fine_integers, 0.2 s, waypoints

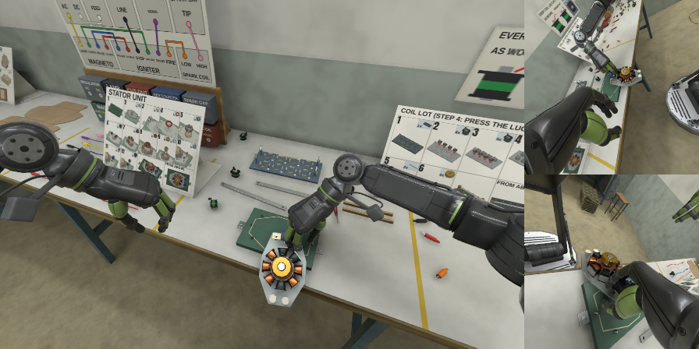R 452 -65 855, 1 1 -100, -51 86 0, 25, tips 15 28 124, 24 65 125, 6 72 125, -10 40 67, -21 39 59. L 360 254 1005, -1 1 -100, -36 93 1, 24, tips 15 -27 124, 24 -66 125, 6 -66 126, -10 -41 66, -21 -39 60. Base. Head 6 41. Camera 106 10 1382, 75 7 -66, 10 -100 0
45235,-6497,85476,-8257,30222,73,2510,1511,2836,12437,2375,6480,12538,632,7211,12529,-968,4007,6651,-2102,3938,5931,36014,25368,100514,5728,-30802,-139,2362,1486,-2745,12431,2389,-6641,12514,599,-6573,12563,-999,-4064,6611,-2118,-3896,5968,0,0,0,985,7191

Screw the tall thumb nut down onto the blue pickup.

45267,-6490,85521,-8451,30180,107,1037,1527,3724,12441,2384,5251,12556,619,6989,12501,-980,4005,6761,-2080,3932,5937,36004,25411,100507,5726,-30802,-155,2382,1469,-2685,12433,2387,-6645,12513,597,-6568,12566,-1001,-4069,6521,-2091,-3889,5971,-18,-14,-9,1006,7184
